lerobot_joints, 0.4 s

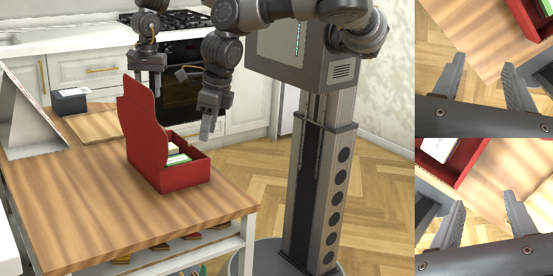R joints 118 23 -118 109 -64 18 -52, 505 -169 199, 2 4 -100, 73 -69 -2, 47. L joints 117 30 -118 107 -62 16 -64, 533 198 208, 8 -13 -99, -78 -63 2, 45. Torso joints 781. Base. Camera 1123 1066 657, -51 -76 -41, -83 56 1
{"right_j1.pos": 117.7, "right_j2.pos": 23.0, "right_j3.pos": -118.2, "right_j4.pos": 109.0, "right_j5.pos": -63.6, "right_j6.pos": 18.1, "right_j7.pos": -52.1, "right_grip.pos": 43, "left_j1.pos": 117.5, "left_j2.pos": 30.1, "left_j3.pos": -117.7, "left_j4.pos": 107.4, "left_j5.pos": -61.6, "left_j6.pos": 15.6, "left_j7.pos": -63.8, "left_grip.pos": 41, "t1.pos": 780.5, "forward.pos": 0.0, "left.pos": 0.0, "turn_left.pos": 0.0}

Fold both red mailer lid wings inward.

{"right_j1.pos": 119.3, "right_j2.pos": 26.2, "right_j3.pos": -120.2, "right_j4.pos": 102.8, "right_j5.pos": -61.3, "right_j6.pos": 22.9, "right_j7.pos": -78.0, "right_grip.pos": 43, "left_j1.pos": 117.5, "left_j2.pos": 26.7, "left_j3.pos": -118.8, "left_j4.pos": 97.7, "left_j5.pos": -59.6, "left_j6.pos": 23.4, "left_j7.pos": -86.7, "left_grip.pos": 41, "t1.pos": 780.5, "forward.pos": 0.0, "left.pos": 0.0, "turn_left.pos": 0.0}
